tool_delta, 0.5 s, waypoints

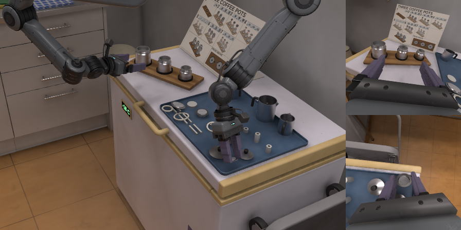R 216 892 1073, 23 88 -41, -71 -14 -69, 41. L -132 832 1584, 70 23 68, 70 0 -71, 94. Base. Camera 951, 2 57 82, 100 -3 0

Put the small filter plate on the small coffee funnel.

R376405372505482502493 L500500500500500500500 B500500500
